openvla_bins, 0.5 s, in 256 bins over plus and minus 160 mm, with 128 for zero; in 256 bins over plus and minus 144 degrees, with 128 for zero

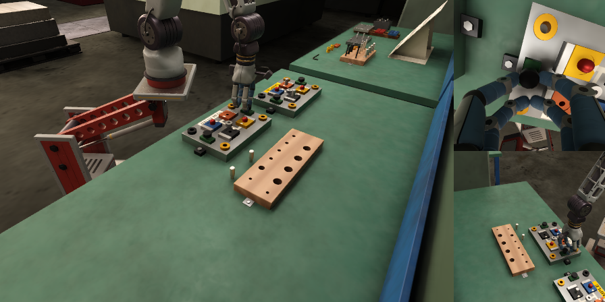R 56 -164 940, -2 79 62, -34 57 -74, 22, tips 18 -19 147, 18 19 147, -18 8 143, -18 -7 143. Base. Camera 503, 2 -79 -61

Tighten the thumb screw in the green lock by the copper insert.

139 124 135 127 171 162 15 128 130 127 127 125 127 128 125 127 128 131 126 128 128 128
